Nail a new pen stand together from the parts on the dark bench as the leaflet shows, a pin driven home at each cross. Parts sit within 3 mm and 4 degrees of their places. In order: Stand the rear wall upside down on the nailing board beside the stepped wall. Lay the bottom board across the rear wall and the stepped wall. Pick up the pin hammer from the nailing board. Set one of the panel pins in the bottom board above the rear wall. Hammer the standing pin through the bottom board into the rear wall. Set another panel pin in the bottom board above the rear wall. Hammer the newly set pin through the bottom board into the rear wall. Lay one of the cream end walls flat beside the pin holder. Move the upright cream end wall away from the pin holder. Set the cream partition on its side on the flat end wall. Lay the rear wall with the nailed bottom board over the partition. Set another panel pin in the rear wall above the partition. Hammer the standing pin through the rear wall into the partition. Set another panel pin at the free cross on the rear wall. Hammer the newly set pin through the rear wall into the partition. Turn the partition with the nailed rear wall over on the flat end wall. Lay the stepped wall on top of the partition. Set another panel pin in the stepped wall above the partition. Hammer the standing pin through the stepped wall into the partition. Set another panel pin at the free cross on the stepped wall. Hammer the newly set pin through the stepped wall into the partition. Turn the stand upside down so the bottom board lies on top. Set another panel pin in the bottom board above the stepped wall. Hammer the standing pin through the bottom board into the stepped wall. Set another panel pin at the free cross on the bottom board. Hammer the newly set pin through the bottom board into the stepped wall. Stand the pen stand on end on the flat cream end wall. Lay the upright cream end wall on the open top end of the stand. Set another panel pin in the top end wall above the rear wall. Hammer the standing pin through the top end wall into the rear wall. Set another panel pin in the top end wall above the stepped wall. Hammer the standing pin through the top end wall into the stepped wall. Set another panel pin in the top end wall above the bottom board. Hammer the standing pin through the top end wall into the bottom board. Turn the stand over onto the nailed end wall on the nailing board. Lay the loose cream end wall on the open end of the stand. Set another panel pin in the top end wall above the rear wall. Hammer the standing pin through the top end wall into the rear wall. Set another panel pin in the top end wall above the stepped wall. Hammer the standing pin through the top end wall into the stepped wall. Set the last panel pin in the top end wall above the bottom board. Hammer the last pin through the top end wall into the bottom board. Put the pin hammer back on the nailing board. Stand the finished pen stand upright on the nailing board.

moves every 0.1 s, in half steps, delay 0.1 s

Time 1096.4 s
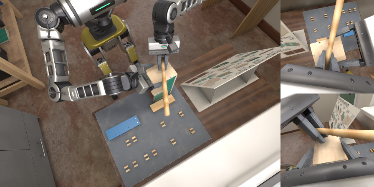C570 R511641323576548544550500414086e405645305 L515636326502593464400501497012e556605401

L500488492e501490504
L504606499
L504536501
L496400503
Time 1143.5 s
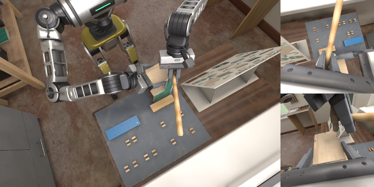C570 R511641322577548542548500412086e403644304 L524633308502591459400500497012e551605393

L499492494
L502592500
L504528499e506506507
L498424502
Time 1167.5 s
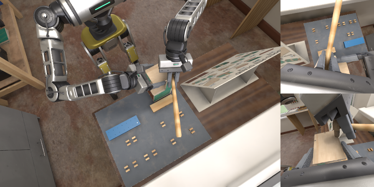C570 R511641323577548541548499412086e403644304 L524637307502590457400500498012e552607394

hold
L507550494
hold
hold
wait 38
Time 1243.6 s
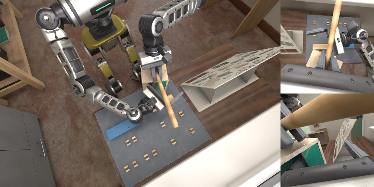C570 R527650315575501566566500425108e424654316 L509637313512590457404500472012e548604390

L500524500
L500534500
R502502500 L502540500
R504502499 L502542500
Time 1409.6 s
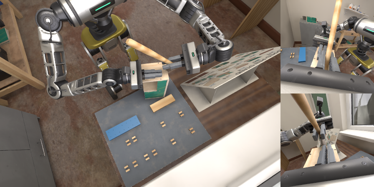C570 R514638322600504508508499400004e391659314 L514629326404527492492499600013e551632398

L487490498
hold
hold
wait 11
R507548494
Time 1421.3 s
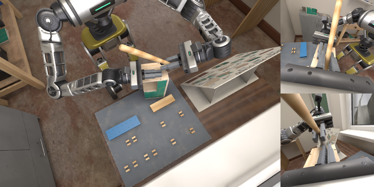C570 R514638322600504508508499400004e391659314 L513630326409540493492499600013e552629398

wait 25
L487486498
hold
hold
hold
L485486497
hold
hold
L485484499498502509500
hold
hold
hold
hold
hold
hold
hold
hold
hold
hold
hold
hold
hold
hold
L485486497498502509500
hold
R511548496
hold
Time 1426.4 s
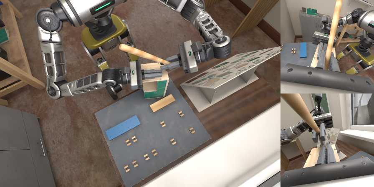C570 R514638321600504508508499400004e391659314 L513630326408539493492499600013e552629398

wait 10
L485486497498502509500
hold
hold
hold
hold
hold
hold
L485486499498502509500
hold
hold
L485486497500502508500
hold
hold
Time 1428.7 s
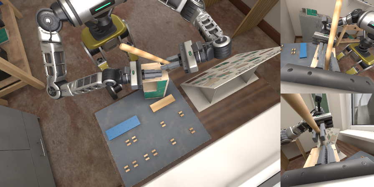C570 R514638322600504508508499400004e391659314 L513630326408539493492499600013e552629398

L485486497498502509500
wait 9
L484486499498502509500
hold
hold
L485486497
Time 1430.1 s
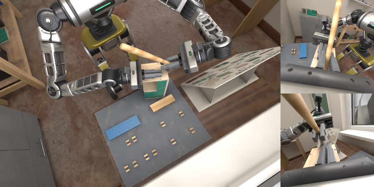C570 R514638322600504508508499400004e391659314 L513630326408538493492499600013e552630398

hold
hold
hold
hold
hold
hold
L483486497498502509500
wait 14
L483486497498502511500
hold
hold
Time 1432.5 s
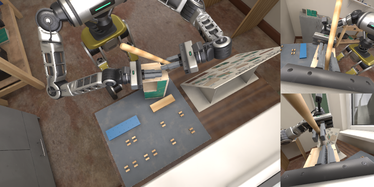C570 R514638322600504508508499400004e391659314 L513630326407537493491499600013e552630398

hold
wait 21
L483486497498502511500
hold
L483486497498502509500
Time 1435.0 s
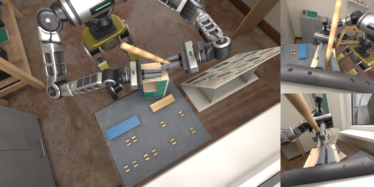C570 R514638322600504508508499400004e391659314 L513629326407536492491499600013e552630398

hold
hold
hold
hold
hold
hold
L485486499
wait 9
L485486497498502509500
hold
hold
hold
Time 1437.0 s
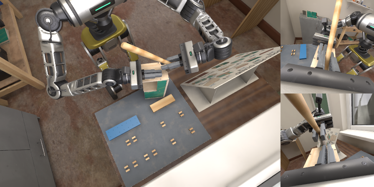C570 R514638322600504508508499400004e391659314 L513629326407535492491499600013e552630398

hold
hold
hold
hold
hold
L485486499498502509500
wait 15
L485486497500502510500
hold
L483486497498502509500
hold
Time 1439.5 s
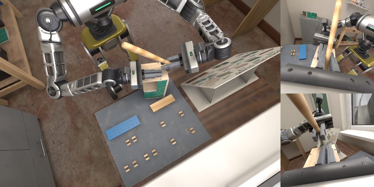C570 R514638322600504508508499400004e391659314 L513629326406534492491498600013e552631398

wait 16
L485486499
L485486499498504511500
hold
L485486497498502509500
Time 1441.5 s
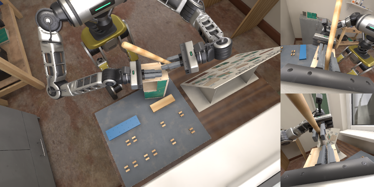C570 R514638322600504508508499400004e391659314 L513629326406533492491499600013e552631398

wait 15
L485486499498502509500
hold
hold
hold
hold
hold
hold
hold
hold
hold
hold
hold
L485486497
L485486497498502511500
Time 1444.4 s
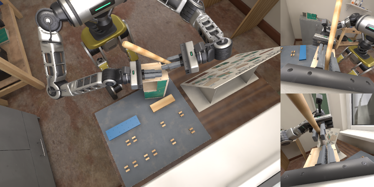C570 R514638322600504508508499400004e391659314 L513629326406533492491499600013e552631398

hold
hold
hold
hold
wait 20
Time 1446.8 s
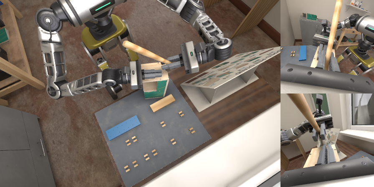C570 R514638322600504508508499400004e391659314 L513629326405532492491499600013e552631398

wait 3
L485486497
L485486499498502511500
hold
hold
L485486497
hold
hold
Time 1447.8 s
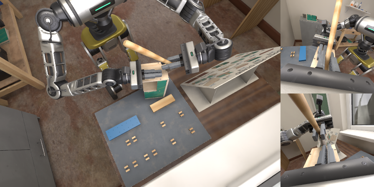C570 R514638322600504508508499400004e391659314 L513629326405531492491499600013e552632398

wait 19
L485486497498502509500
hold
hold
hold
hold
hold
hold
hold
L484486499498502511500
hold
hold
L483486497
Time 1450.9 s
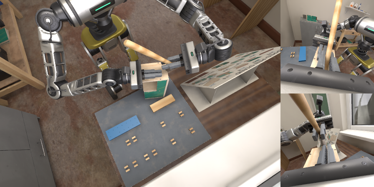C570 R514638322600504508508499400004e391659314 L514629326405529492491499600013e552632398

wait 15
L485486497
hold
hold
L485486499
hold
hold
hold
hold
hold
hold
L487486498498502511500
hold
hold
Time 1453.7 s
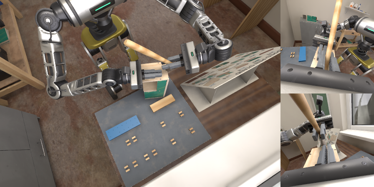C570 R514638322600504508508499400004e391659314 L514629326404528492491499600013e552632398

L485486497
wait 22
L485486499498502509500
hold
hold
hold
hold
hold
hold
hold
hold
hold
hold
L485486497500502510500
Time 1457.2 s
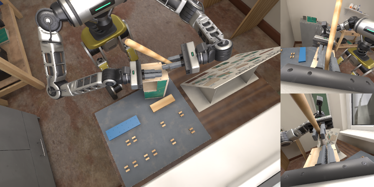C570 R514638322600504508508499400004e391659314 L514628326404528492491499600013e552632398

hold
L485486497498504509500
hold
hold
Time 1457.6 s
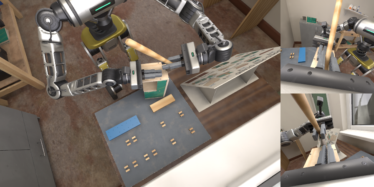C570 R514638322600504508508499400004e391659314 L514628326404527492492499600013e551632398

hold
hold
hold
hold
hold
hold
hold
hold
hold
hold
L485486499498502509500
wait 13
L485486497498502509500
hold
hold
L485486497500502508500
hold
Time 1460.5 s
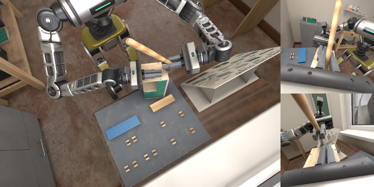C570 R514638322600504508508499400004e391659314 L514628326404526492492499600013e551633398

L484486499498502509500
hold
hold
L485486497
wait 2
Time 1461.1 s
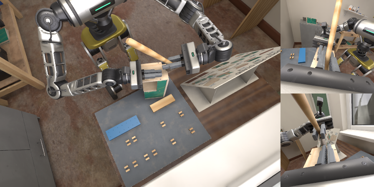C570 R514638322600504508508499400004e391659314 L514628326404525492491499600013e551633398

hold
hold
hold
hold
hold
hold
hold
hold
hold
L483486497498502509500
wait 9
L485486499498502511500
hold
hold
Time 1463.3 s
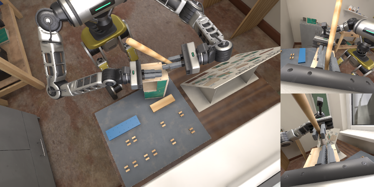C570 R514638322600504508508499400004e391659314 L514628326403525492491499600013e551633398

L483486497
hold
hold
hold
hold
hold
hold
hold
L485486499
hold
L485484499
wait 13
L485486497498502511500
hold
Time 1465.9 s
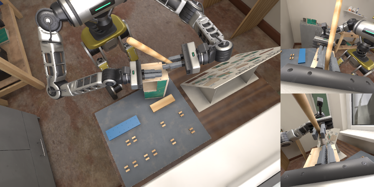C570 R514638322600504508508499400004e391659314 L514628326403524492491499600013e551633398

hold
hold
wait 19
L485486499498504511500
hold
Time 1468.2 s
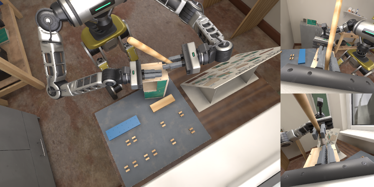C570 R514638322600504508508499400004e391659314 L514628326403523491491499600013e551633398

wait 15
L485486497
hold
hold
L485484497
hold
hold
L485484499
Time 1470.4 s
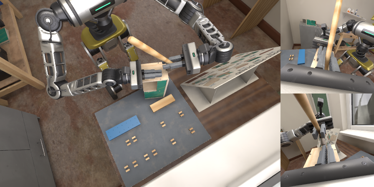C570 R514638322600504508508499400004e391659314 L514628326403522492492499600013e551633398

L485484499498502511500
hold
hold
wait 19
L483486497498502511500
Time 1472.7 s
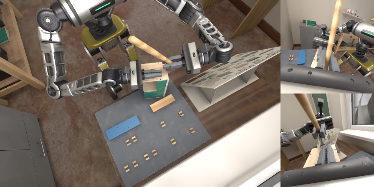C570 R514638322600504508508499400004e391659314 L514627326403521492492499600013e551633398

hold
hold
hold
hold
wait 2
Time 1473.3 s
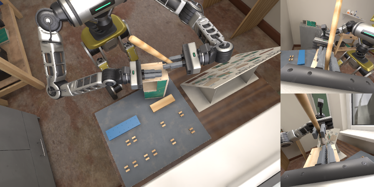C570 R514638322600504508508499400004e391659314 L514627326402520492491499600013e551634398

hold
hold
hold
hold
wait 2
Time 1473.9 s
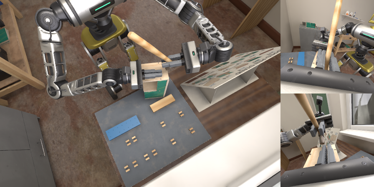C570 R514638322600504508508499400004e392659314 L513625326402518492492500600013e551634398

hold
hold
L493504497
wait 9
R507548494 L499504496500500502500
R505548493 L505504497502500498500
R503548493 L509508496503500493500
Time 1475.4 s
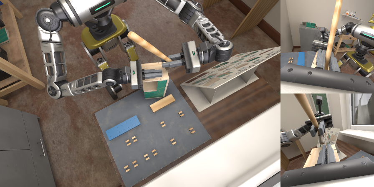C570 R514638322600504508508499400004e392659314 L513625326402519492492500600013e551633398

R501548494 L509512496502500489500
L505516497500500490500
L500516498500500492500
L497514496501500494500
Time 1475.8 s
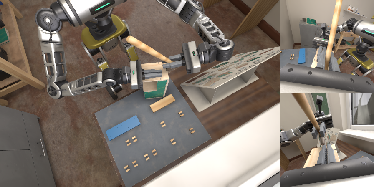C570 R514638322600504508508499400004e392659314 L514627326404525492492500600013e551632398

L495516497
L493514495
L493514495
L493514495
